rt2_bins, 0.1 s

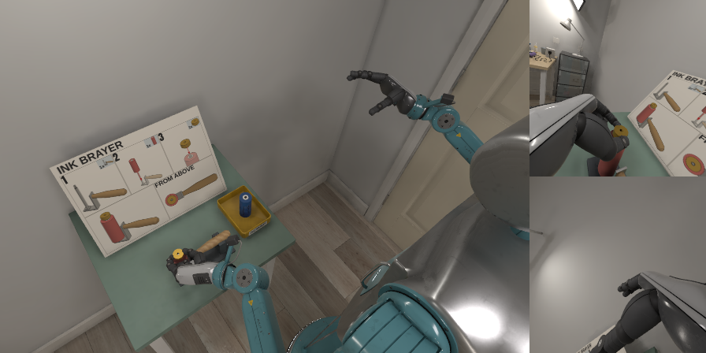R 466 -191 419, 30 95 4, 93 -30 19, 96, tips 15 -12 123, 21 106 124, 4 106 125. L 487 352 118, 86 -8 -50, -10 -100 0, 5, tips 16 -37 122, 15 -71 125, 6 -43 69. Base. Camera 77 450 976, 45 -40 -80, -60 -80 6

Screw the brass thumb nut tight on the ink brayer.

0 128 128 128 128 128 128 0 128 128 128 128 128 128 128 128 128 128 128 128 128 128 121 255 128 128 128 128 128 127 128 128 127 128 128 128
